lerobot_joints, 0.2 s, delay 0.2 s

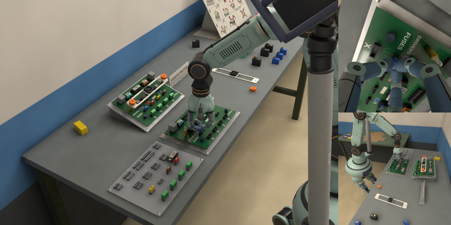R joints -27 7 112 -6 50 16, 366 185 39, 1 1 -100, 97 26 1, 0, tips 0 -9 145, 5 6 143, -5 6 143. Torso joints 154. Base. Camera -335 869 820, 64 -50 -59, -64 -76 -6
{"j1.pos": -26.8, "j2.pos": 7.5, "j3.pos": 111.7, "j4.pos": -6.4, "j5.pos": 50.1, "j6.pos": 15.6, "grip.pos": 0, "thumb_x.pos": 0.0, "thumb_y.pos": -9.4, "thumb_z.pos": 144.6, "index_x.pos": 4.6, "index_y.pos": 5.7, "index_z.pos": 143.5, "middle_x.pos": -5.0, "middle_y.pos": 6.0, "middle_z.pos": 143.1, "t1.pos": 154.0, "forward.pos": 0.0, "left.pos": 0.0, "turn_left.pos": 0.0}

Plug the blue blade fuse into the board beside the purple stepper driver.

{"j1.pos": -26.6, "j2.pos": 9.1, "j3.pos": 112.6, "j4.pos": -6.7, "j5.pos": 47.6, "j6.pos": 15.9, "grip.pos": 30, "thumb_x.pos": 0.0, "thumb_y.pos": 22.2, "thumb_z.pos": 120.0, "index_x.pos": -28.2, "index_y.pos": -17.0, "index_z.pos": 105.0, "middle_x.pos": 28.0, "middle_y.pos": -15.6, "middle_z.pos": 106.8, "t1.pos": 153.7, "forward.pos": 0.0, "left.pos": -0.1, "turn_left.pos": 0.0}
